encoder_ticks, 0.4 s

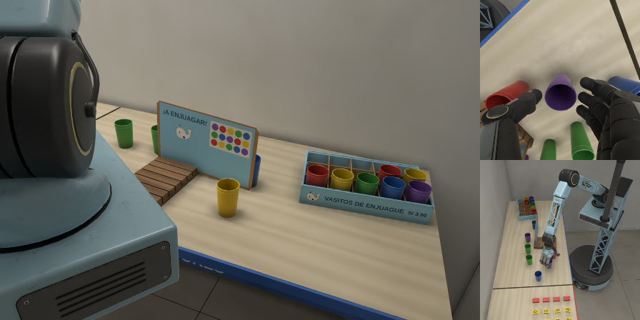R joints -64 52 17 97 -24 35 9, 224 676 90, 0 -1 -100, 6 100 -1, 68, tips 0 -46 176, 30 45 178, 0 45 178, -30 45 178. Torso joints 626. Base. Camera 47 -386 584, 53 70 -49, 82 -58 5
1317,2636,2242,3152,1776,2448,2145,68,0,-46,176,30,45,178,0,45,178,-30,45,178,626,0,0,2048

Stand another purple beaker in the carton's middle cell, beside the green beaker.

1316,2641,2239,3151,1774,2443,2147,55,0,-39,176,30,38,178,0,38,178,-30,38,178,626,0,0,2048
